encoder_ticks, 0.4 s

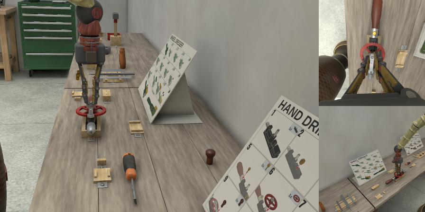R joints -15 8 36 102 1 35 118, 496 133 887, -2 1 -100, 97 -23 -2, 15. Torso joints 196. Base. Camera 132 -909 1255, 49 80 -34, 86 -51 4
1873,2136,2454,3206,2063,2451,3387,15,196,0,0,2048

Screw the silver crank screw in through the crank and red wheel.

1876,2134,2458,3203,2066,2453,2742,15,196,0,0,2048
